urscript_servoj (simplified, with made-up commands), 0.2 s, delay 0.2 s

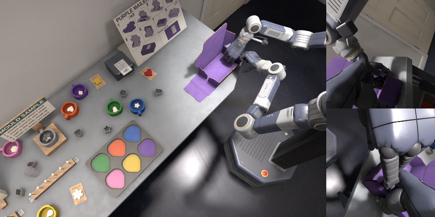R joints 23 44 -52 77 49 -88 -62, 519 -100 27, 13 -28 -95, 2 96 -28, 4, tips 17 42 123, 22 62 124, 5 60 122, -11 57 119, -28 62 109. L joints 23 42 -96 106 -10 -70 42, 451 -57 75, 46 8 -88, -70 65 -30, 51, tips 15 -2 125, 15 -92 125, 6 -44 74, -10 -40 66, -21 -39 60. Torso joints 573. Base. Camera 360 817 1183, 23 -33 -92, -81 -59 1
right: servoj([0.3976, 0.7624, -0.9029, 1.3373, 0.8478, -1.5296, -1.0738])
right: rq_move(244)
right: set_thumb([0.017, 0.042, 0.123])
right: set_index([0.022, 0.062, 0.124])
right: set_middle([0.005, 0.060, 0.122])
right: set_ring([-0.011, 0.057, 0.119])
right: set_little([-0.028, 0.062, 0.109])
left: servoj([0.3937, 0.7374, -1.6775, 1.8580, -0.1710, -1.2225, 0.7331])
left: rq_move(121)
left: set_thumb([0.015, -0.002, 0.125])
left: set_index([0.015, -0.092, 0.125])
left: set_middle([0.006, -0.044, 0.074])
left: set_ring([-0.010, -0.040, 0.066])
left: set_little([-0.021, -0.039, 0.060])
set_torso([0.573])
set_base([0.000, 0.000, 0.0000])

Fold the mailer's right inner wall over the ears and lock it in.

right: servoj([0.3959, 0.7619, -0.9056, 1.3296, 0.8460, -1.5291, -1.0776])
right: rq_move(255)
right: set_thumb([0.015, 0.071, 0.107])
right: set_index([0.020, 0.043, 0.117])
right: set_middle([0.005, 0.050, 0.117])
right: set_ring([-0.011, 0.056, 0.119])
left: servoj([0.3821, 0.7381, -1.6682, 1.8522, -0.1712, -1.2216, 0.7337])
left: rq_move(120)
left: set_middle([0.007, -0.044, 0.074])
left: set_ring([-0.009, -0.040, 0.066])
